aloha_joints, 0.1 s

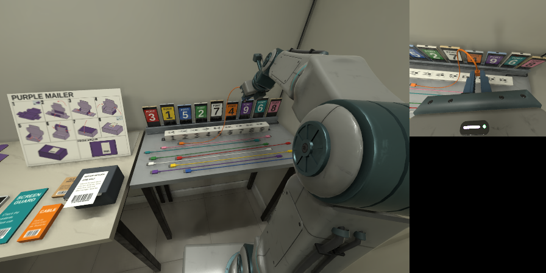R joints 9 0 -3 94 20 45 -38, 597 -59 225, 70 10 -71, 26 -96 12, 11. Torso joints 219. Head -2 38. Camera 9 147 464, 79 -3 -61, -3 -100 0
[0.164, 0.004, -0.045, 1.632, 0.347, 0.789, -0.671, 0.10, 0.219, -0.033, 0.661]

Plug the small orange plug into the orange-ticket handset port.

[0.138, 0.043, -0.021, 1.636, 0.376, 0.656, -0.554, 0.00, 0.219, -0.033, 0.660]
